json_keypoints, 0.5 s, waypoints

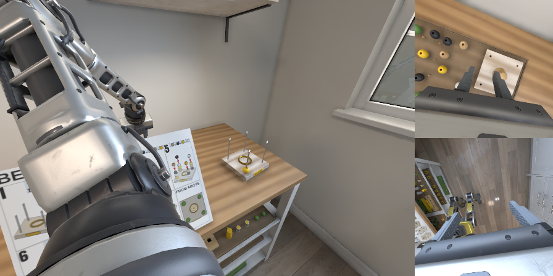R 305 -352 446, 0 0 -100, 0 -100 0, 110. L 87 721 137, -5 40 -91, 99 13 0, 42. Base. Head 62 30. Camera 83 80 466, 41 77 -50, 88 -47 0
{"right": {"points": [304.7, -351.5, 566.1, 304.7, -286.6, 446.0, 304.6, -416.6, 446.1]}, "left": {"points": [93.6, 672.8, 246.6, 117.8, 725.2, 137.0, 56.6, 717.0, 137.0]}, "base": [0.0, 0.0, 0.000], "head": [1.080, 0.518]}

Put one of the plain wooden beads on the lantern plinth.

{"right": {"points": [305.0, -351.4, 566.0, 305.0, -286.6, 445.9, 304.9, -416.6, 446.1]}, "left": {"points": [-29.8, 684.1, 207.3, -14.1, 740.1, 97.9, -73.3, 722.7, 97.9]}, "head": [1.078, 0.519]}
